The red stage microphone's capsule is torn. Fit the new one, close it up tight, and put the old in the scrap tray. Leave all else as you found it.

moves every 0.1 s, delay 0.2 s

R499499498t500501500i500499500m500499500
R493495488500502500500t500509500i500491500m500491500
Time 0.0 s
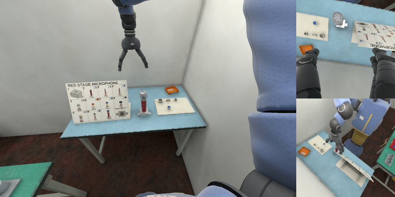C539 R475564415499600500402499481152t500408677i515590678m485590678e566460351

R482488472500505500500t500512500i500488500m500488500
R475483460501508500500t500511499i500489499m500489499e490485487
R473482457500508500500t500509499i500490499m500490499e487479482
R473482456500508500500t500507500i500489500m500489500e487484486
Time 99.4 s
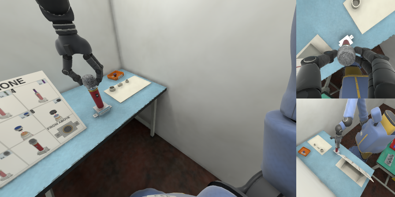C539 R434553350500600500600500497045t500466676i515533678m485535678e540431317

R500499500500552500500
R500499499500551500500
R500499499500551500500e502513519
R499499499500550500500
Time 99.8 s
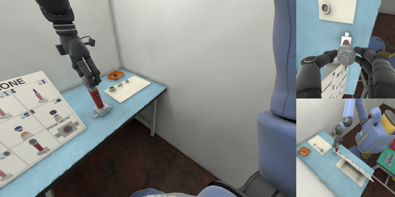C539 R434553350499600500569500427045t500466676i515533678m485535678e543437326

R499499498500551500500
R500499499500551499500e500514517
R500499499500550499500
R499499498500550500500
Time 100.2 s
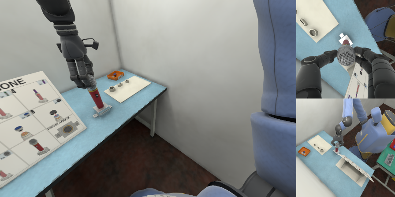C539 R434553350499600500500500400045t500466676i515533678m485535678e544443334

R500499498500551500500e501514516
R500499498500551500500
R499499498500550500500
R499499498500550500500e500513514
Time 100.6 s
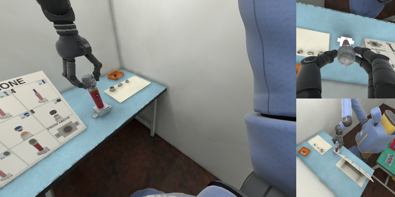C539 R435553350500600500431500427045t500466676i515533678m485535678e544448340

R500499498500549500500
R499499498500548500500
R499499499500545500500e499513512
R499499499500529500500
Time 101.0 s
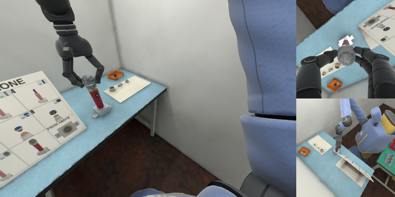C539 R435553349500600500400500492045t500466676i515533678m485535678e544454346

hold
hold
hold
Rt500513497i500490498m500489498e501496497
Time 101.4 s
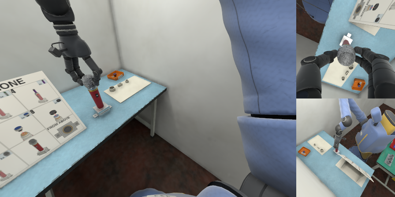C539 R434553349500600500404500526045t500466676i515533678m485535678e544456348

Rt500500501i500499500m500499500e501493494
Rt500499500i500501500m500501500
R499499499500498500500t500498500i500503500m500503500
R499499499500488500500t500497499i500504500m500504500
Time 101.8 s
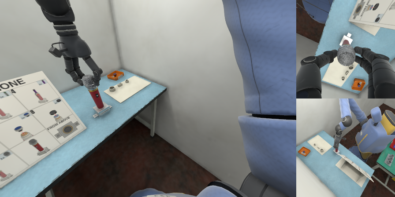C539 R434553349500600500403500526047t500465677i515534678m485535678e544454346

R499499499500476500500t500492500i500508500m500508500
R500499499500463500500t500491500m500508500e501491491
R499499499500454500500t500494500m500504500
R499499499500451500500e500488487
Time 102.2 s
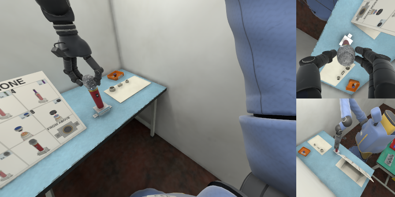C539 R434553349500600499400500501058t500459677i515539678m485541678e544451343

R499499500500450500500m500499500
R499499500500450500500e499488486
R499499499500450500500
R499499499500450500500e498487485
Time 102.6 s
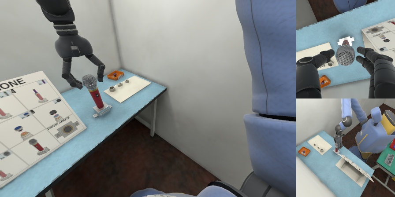C539 R434553350500600500425500434065t500455677i515543678m485544678e544445337

R498499499500450500500
R498499499500450500500
R499499499500450500500e497488483
R499499499500450500500
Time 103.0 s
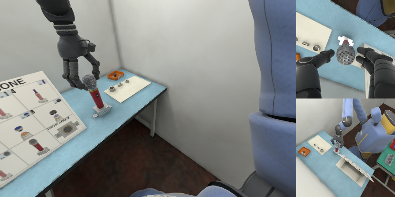C539 R434553350500600500490500401065t500455677i515543678m485543678e543440331

R499499498500449500500e496487481
R499499499500448500500
R499498499500448500500
R499499499500448500500e495488480
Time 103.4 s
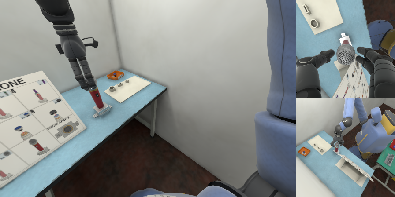C539 R434553349501600500561499421065t500455677i515543678m485543678e541434322

R499499498500448500500
R499499498500448500500
R499499498500447500500e493490478
R500499498500447500500
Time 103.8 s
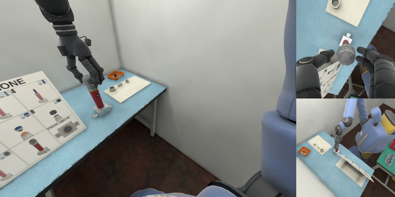C539 R434553349501600500599499487065t500455677i515543678m485543678e538429312

R499499498500448500500
R500499499499448500500e491491479
R500499499499448500500
R499498499500448500500
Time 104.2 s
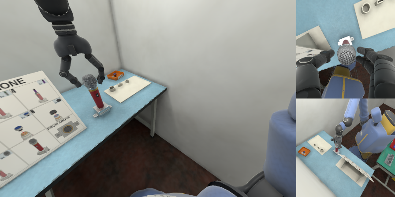C539 R434553349500600500579500561065t500455677i515543678m485543678e534424302

R500499499500458500500
R500499499500478500500
hold
hold
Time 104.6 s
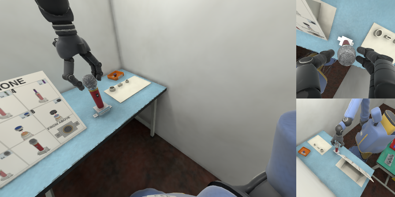C539 R434553349500600500524500597065t500455677i515543678m485543678e531422295

hold
Rt500505500i500495500m500495500
Re502502507
Rt500505500i500495500m500495500
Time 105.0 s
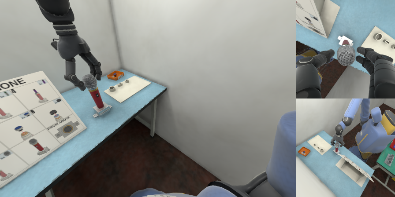C539 R434553349500600500523500597065t500455677i515543678m485543678e531422295

Rt500505500i500495500m500495500
R499499499500501500500t500505500i500495500m500495500
R499499498t500505500i500495500m500495500
Rt500505500i500495500m500495500
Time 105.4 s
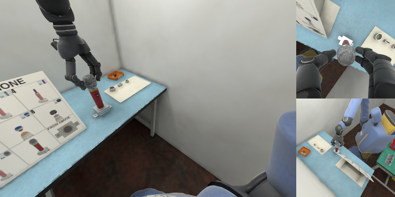C539 R434553349500600500523500597053t500461677i515537678m485537678e532422296

R499499499500502500500t500501500i500499500m500499500
R499499499500512500500t500510497i500493498m500493498
R499500499500524500500t500520494i500486496m500485496
R499500499500537500500t500526491i500480494m500480494
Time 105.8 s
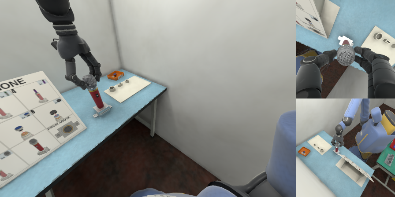C539 R434553349500600500527500596049t500463677i515534678m485535679e533423298

R499499499501547500500
R499499499501552500500t500525492i500480495m500480495
R499499499500553500500e507511523
R499499500500553500500
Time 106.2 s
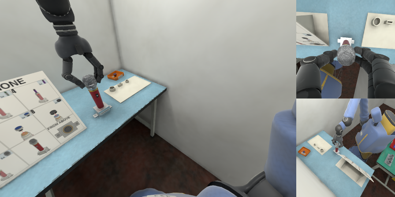C539 R434553349500600500576500565045t500466676i515533678m485534678e537426307

R499499499500553500500
R499499499500552500500
R499499499500552500500e503512521
R499499499500552500500
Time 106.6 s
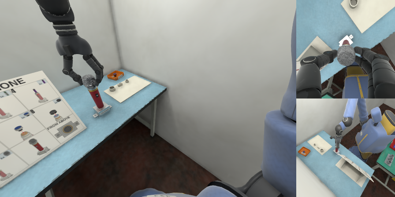C539 R434553349499600500600500492045t500466676i515533678m485534678e541431317

R499499499501552500500
R500499499501553500500
R500499499500553500500e502514520
R499499499500552500500
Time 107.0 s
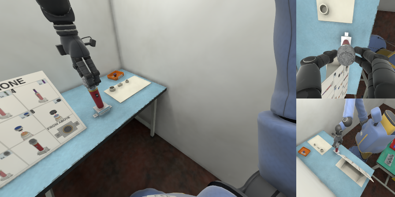C539 R434553350499600500565501424045t500466676i515533678m485534678e543437326

R499499499500551500500
R500499499500550500500e501514518
R500499499500550500500
R500499498500550500500e500513516
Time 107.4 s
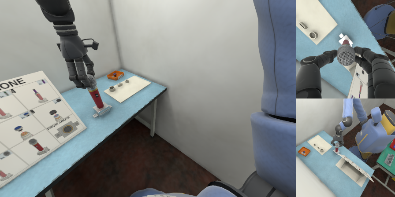C539 R434553350499600500493500400045t500466676i515533678m485534678e544442334

R500499498500550500500
R499499498500550500500
R499499498500550500500e499514514
R500499498500550500500
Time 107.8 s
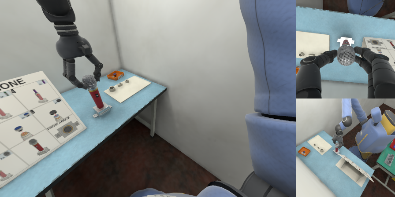C539 R434553350500600500428500431045t500466676i515533678m485534678e545449341

R500499498500550500500
R499499499500550500500e498513513
R499499499500541500500
R499499498500522500500
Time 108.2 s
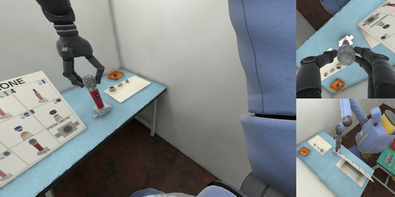C539 R435553349500600500400500499045t500466676i515533678m485534678e545454346

hold
hold
R499499499500508500500e499494494
R499499499500515500500e499489489
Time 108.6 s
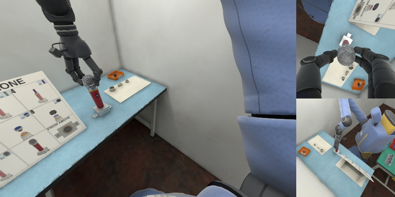C539 R434554349500600500404500526045t500466676i515533678m485534678e544455347

R499499498500513500500e499489489
R499499499500507500500
R500499500501504500500
Rm500479494e501499499
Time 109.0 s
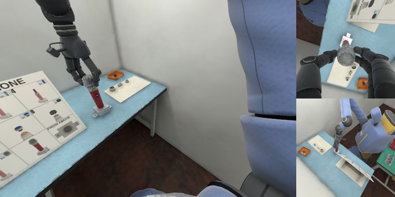C539 R434553349500600499408500538045t500466676i515532678m485534678e544451343

hold
R499499499
Rt500519495i500486496m500484496
Rt500506499i500495499m500494499e501499499
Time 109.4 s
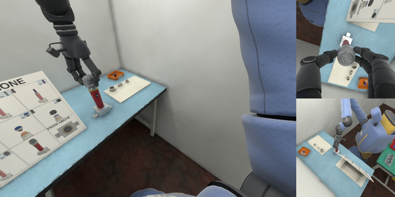C539 R434553349500600500408500539045t500466676i515532678m485534678e544450342

Rt500499500i500501500m500501500e501495495
R499499499500503500500t500498500i500502500m500502500e500493493
R499498499t500497500i500503500m500503500e500493493
R499491499t500497500i500504500m500504500e501493492
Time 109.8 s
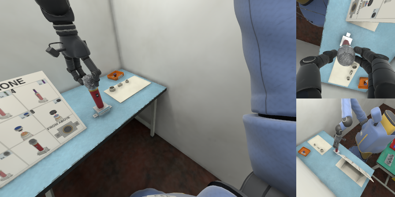C539 R434553349500600500408500540049t500463676i515533678m485536678e544448340

R499483499t500488500i500515500m500511500e502493492
R500475498t500481500i500521500m500518500e502491489
R499469499t500475500i500526500m500524500e502488486
R499464499t500475500i500527500m500527500e501485482
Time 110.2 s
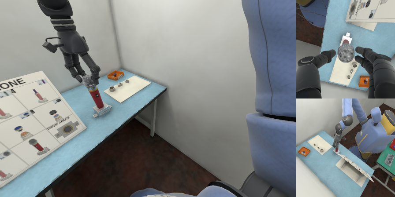C539 R435547349500600500409500541071t500452677i515546678m485546679e545444335

R500459500t500474500i500527499m500527499e500481476
R502457502t500472499i500527499m500525499e499474464
R504456504t500481500i500516500m500520499e499474461
R504459504i500509500e498481469
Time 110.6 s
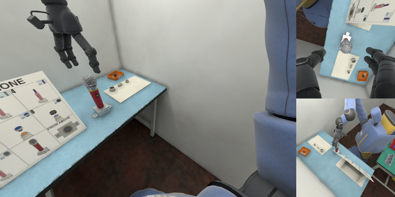C539 R435531350500600500409500541137t500419677i515579678m485579679e545435324

R504466505t500497500i500504500e497487478
R502480504t500498500e497493487
Re498498495
hold
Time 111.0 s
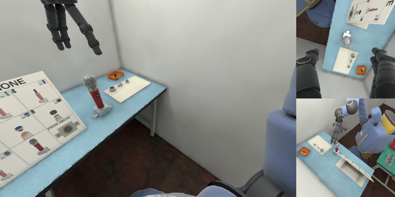C539 R437517353500600500409500541152t500409677i515590678m485591678e545428313

hold
R499499498
hold
hold
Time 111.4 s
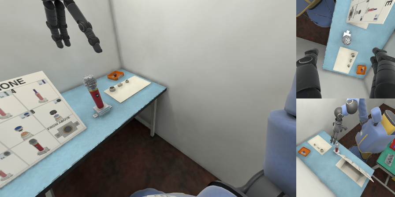C539 R437517352500600500409500541152t500408677i515590678m485591678e545428313

hold
hold
hold
hold
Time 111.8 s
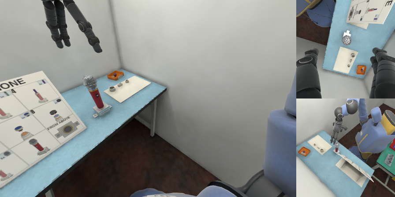C539 R437517352500600500409500541152t500408677i515590678m485591678e545428313

hold
hold
hold
hold
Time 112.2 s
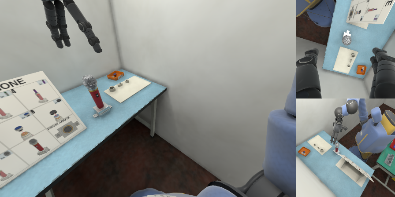C539 R437517352500600500409500541152t500408677i515590678m485591678e545428313

done
